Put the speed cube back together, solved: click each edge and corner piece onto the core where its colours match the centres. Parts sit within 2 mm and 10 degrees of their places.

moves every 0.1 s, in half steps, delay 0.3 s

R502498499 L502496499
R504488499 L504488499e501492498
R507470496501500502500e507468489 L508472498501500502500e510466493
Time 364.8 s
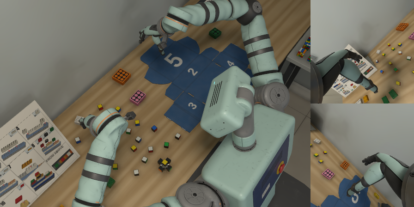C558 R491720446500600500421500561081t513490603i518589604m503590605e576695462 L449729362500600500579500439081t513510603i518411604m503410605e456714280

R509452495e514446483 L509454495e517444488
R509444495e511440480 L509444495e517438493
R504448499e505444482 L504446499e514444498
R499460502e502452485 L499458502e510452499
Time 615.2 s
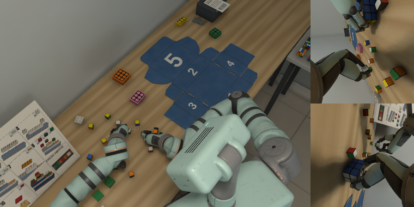C558 R494792393509571569401500513054t513506605i520572606m505572606e572752404 L454784393444570544439501420007t514475604i513449606m506462553e418754299

R502464499i498475495m500476492
R502448499t505551479i498472494m499473491
R502446499
R502456499e494480508
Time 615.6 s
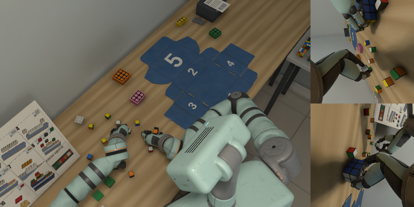C558 R494791393509571570401500513050t513508605i520571605m505571605e571752404 L454784393444570544439501420007t513475604i513449606m506462553e418754299

R502476499t505549480i497473494m499474492
Rt505545483i497476495m499476493
Rt504540487i497479496m500479494
Rt503536490i498480497m500481495
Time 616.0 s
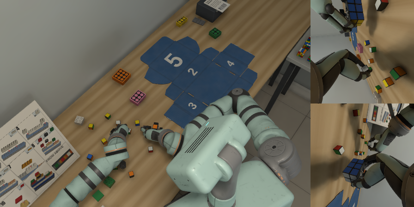C558 R494781393509571570401500513050t513509605i521571605m505571605e570748406 L454784393444570544439501420007t513475604i513449606m506462553e418754299

R502498499496502501500t503534491i499482497m500482496 L509490498
R503498500487502503500 L524472498
R503498503473504504500 L537456498
R504500505457508507500t503539489i498479497m500480495 L541450500
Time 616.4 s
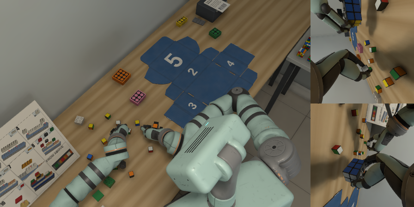C558 R494780393509571570401500513050t513508605i520571605m505571605e570748406 L454784393444570544439501420007t513475604i513449606m506462553e418754299

R504500505448510512500t503546483i498475495m499476493 L536458499
R502502506446508513500t504548481i498474494m499475492 L520476499
R504502507446508513500
R504504507447508515500t504547482i498474495
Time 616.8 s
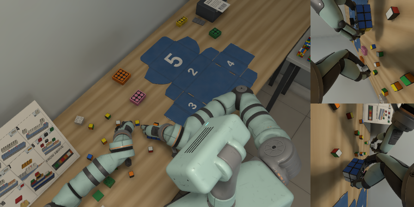C558 R494781393509584553402500517050t514508605i520571605m505571605e574746407 L461777393444570544439501420007t513475604i513449606m506462553e420753304

R504504507446510516500i498475495m500476493
R504504507446510516500t503544485i498476496m500477494
R504506507447508517500t503542486i498478496m500479494
R504508507448508519500t502540488i498479497m500480495
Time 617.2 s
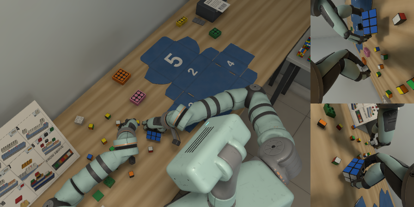C558 R494783394503599514403499524050t514508605i520571605m505571605e585747408 L463774393444570544439501420007t513475604i513449606m506462553e421753306

R505508506448510519500t502538489
R505508506448510519500i499480497
R505512506450508520500t501524496i499488499m500488498
R504522505454508519500t500504500i500498500m500498500
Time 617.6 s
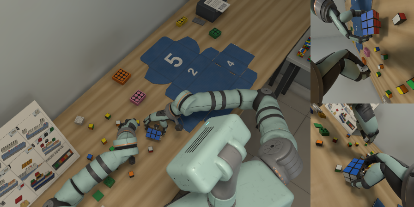C558 R494785394490596473405499531050t513508605i520571605m505571605e595750406 L463774393444570544439501420007t513475604i513449606m506462553e420753306

R503526503463506515500t500499500i500501500m500501500
R500524500476504509500t500499500i500502500m500502500
R500520497487502503500t501499500i500502500m500502500 Lt499489497i502512496
R500510497t501499500i500503500m500502500
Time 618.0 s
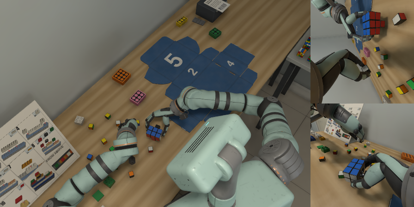C558 R495788395474576441408498538052t513507605i520571605m505571605e601758401 L463774393444570544439501420007t513475604i513449606m506462553e421753306

R500500497504500499500t501493499i500507500m500506500
R500496497515500493500t500492499i500509500m500509500
R501494494527500489500t499495500i500505500m500506500
R498494491540498483500t499499501i500501500m500501500
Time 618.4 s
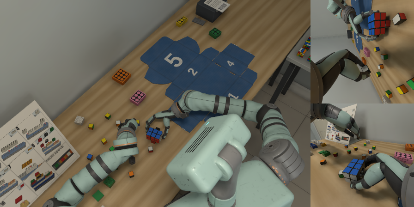C558 R495792395470567432408500540057t513505605i520574605m505574605e601763398 L463774393444570544439501420007t512475604i513449606m506462553e421753306

R498494491548498479500t499502501i500497500m500498500
R497492490551500477500t500502500
R497492490551500477500
R498494491551498477500m500499500
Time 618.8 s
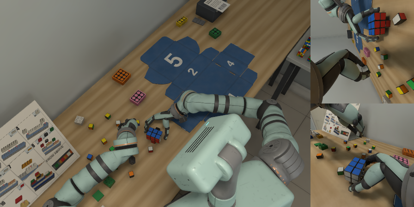C558 R495792395477581446408500539070t513498604i520581605m505581605e600758401 L463774393443570544439501420007t512475604i513449606m506462553e421753306

R498494491546498481500t500503500i500496500m500496500
R498494494533500486500t500509500i500490500m500491500 Lt502489497
R499496496521500491500t500513500i500488500m500488500
R502496496512500496500t500512500i500489500m500489500
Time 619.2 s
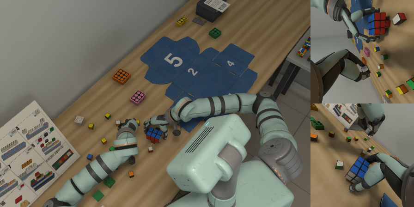C558 R494792394493598482408500539066t513500604i520578605m505579606e593752405 L463774393443570544440501420007t512475604i513449606m506462553e421753306

Rt501514500i500495500m500495499
Rt503535493i499486498m500487496
Rt505551481i498477495m499478492
Rt505550481i498475495m499477492
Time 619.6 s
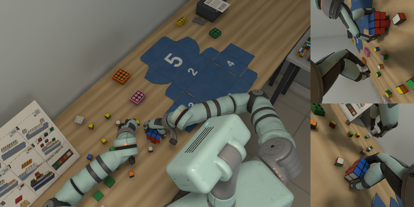C558 R494792394500600500408500539053t513505604i520570606m505571606e588751406 L463774393444570544439501420007t512475604i513449606m506462553e421753306

Rt505550479i498471493m499473491
hold
hold
R502490499t505549480i497472494m499474492
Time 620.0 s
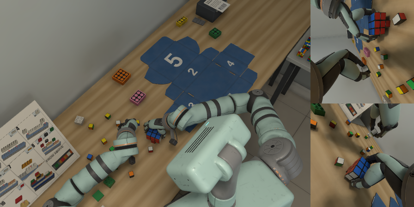C558 R494792394500600500408500539050t513509605i520571605m505571605e588751406 L463774393444570544439501420007t512475604i513449606m506462553e421753306

R500472500t504546483i497474495m499476493
R502454512500504500500t504542486i497477496m499478494 L509502498500496500500
R505440537500510500500t503538489i498479497m500480495 L533512499500488500500
R510440566500518500500t503536490i498480497m500481495 L560526500500480500500
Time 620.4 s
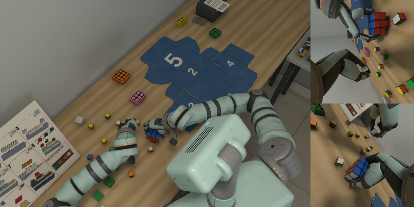C558 R494791394500600500408500539050t513509605i521571605m505571605e588751406 L463774393444570544439501420007t512475604i513449606m506462553e421753306

R513452592500526500500t502535491m500482496 L588540500498480501500
R514470600500528500500i499481497 L605548499
R513488582500524500500t502538489i499479496m500480495 L606550497501510502500t503489497i502511496
R507498553500516500500t503542486i499476496m500478494 L587548496503522503500e532512518
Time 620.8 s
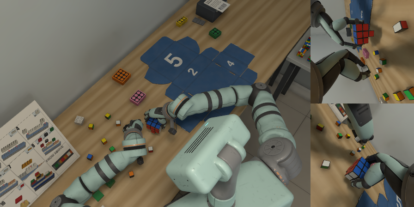C558 R495780403500600500411500546050t513508605i520571605m505571605e589743409 L470778393440570539447501415007t512475604i513449606m506462553e427759312

R501500523t504547482i498474494m499476492 L553548498504520505500
R500498503503502500500m499475492 L526542500504514505500t501493498i501507498
R500498497 L512530498t499499500i500501500
Ri498474495m500476493 L506518495t499501500i500499500
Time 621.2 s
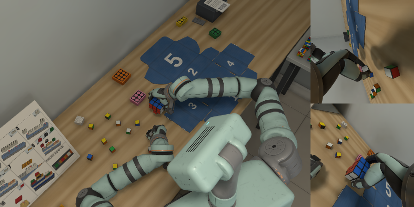C558 R498777421500600499421501561050t513508605i520571605m506571605e590739410 L491789393440569541444500417007t513475604i514449605m506462553e442769319

Rt505545484i498475495m499477493 L503510495t499501500i499499500
Rt504542486i498477496m499478494 L503500495t500502500i500498500
Rt504540487i498478496m499479494 L503488495t500502500i500498500
Rt504539489i498479497m500480495 L501474492t500507500i500492500m500501502
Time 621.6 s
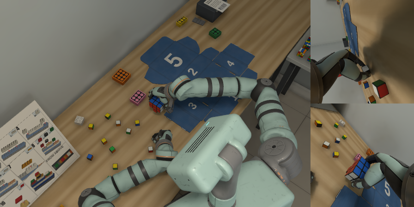C558 R498777422500600500421500561050t512508605i520570605m506571605e591739410 L495797393441567545439500421009t513476605i514448606m506462553e443770319

Rt504538489m500481495 L493458488496498495500t500505500m500501506
R497494490501500502500i498480497 L470452483491496489500t500503500m500501507
R486492473506500508500t503538489m499481495 L431460476484490477500m500501506e440472471
R474496452509500511500t504541487i498477496m499479494 L401472470478486466500m500500504
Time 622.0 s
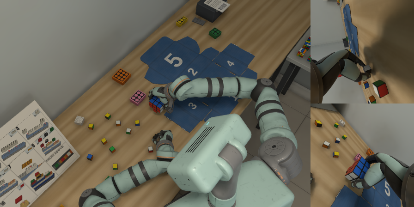C558 R498777422500600500421500561050t512508605i520570605m506571605e591740410 L496795392442567545439500421013t513479605i513445606m506463553e443770318

R463510432t504545484i498475495m499477493 L384480468475486463500m500499503
R458524426500500500500 L377482469476486461500
R464534437495500494500 L377486469476484458500
R473532455492500491500 L379488469477484459500
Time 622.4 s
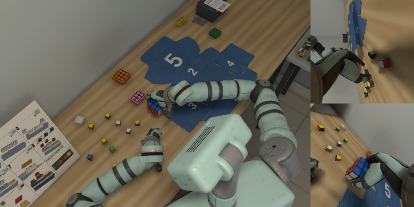C558 R495777416495600504421494561050t513508605i520571605m505571605e589742410 L483787387451581533444500417018t513482605i513439606m506464560e432765312

R486518473495500494500 L379492469477484459500
R494506487497498497500 L382494470480484460500
R499500493 L388496470483486460500
R502498496 L406498476486488467500
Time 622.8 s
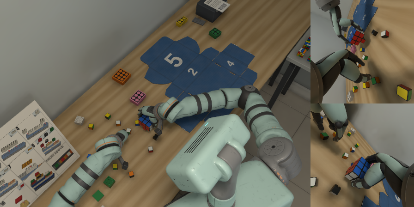C558 R486784403499600501421498562050t513508605i520571605m505571605e578747407 L456785380477597512454500411019t513482605i513439606m506463562e416752293

R502498499 L441498484492492481500
L471498490495496491500
L491498495
Rt504544485i498476495m499478494 L497496497
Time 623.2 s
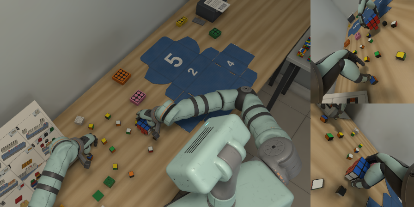C558 R485785401500600500421500561050t513508605i520571605m505571605e576748407 L432785373506600499464501407019t513482605i513439606m506463562e411743280

hold
hold
hold
hold
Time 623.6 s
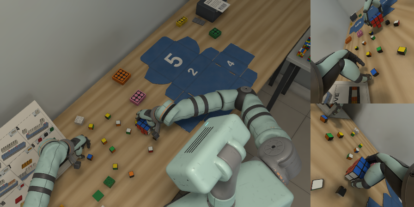C558 R485786401500600500421500561050t513508605i519571605m505571605e576748407 L428785372510599497465500406019t513482605i513439606m506463562e411743279

hold
R504496499 L506496501
hold
hold
R506506495498498504500 L506510498
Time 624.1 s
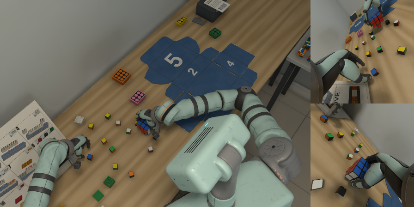C558 R485785401500600500421500561050t513508605i519571605m504571605e576748407 L428785372510599497465500406019t513482605i513439606m506463562e411743279

R510516490498494507500t503545484i499475495m500477493 L509524495
R516522485498494504500 L513534494
R522522482 L512538496t500496500i499505500
R523516484498498501500 L507532496t500494500i499507500
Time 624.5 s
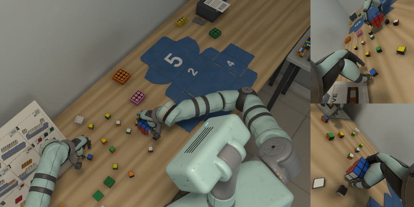C558 R486787400498600499420499560050t513508605i519571605m504571605e577749407 L429787372510599496465500406019t513482605i513439606m506463562e411743279

R519506485t504543485i499476495m500478494 L506520498i500507500
R515500490503500503500 L503508497t500495500i501508500
R512498493505500506500t503542487i498477496 L502500499t500495500i501508500
R512496493511500517500t504543486i498477496 L502498499i501508500
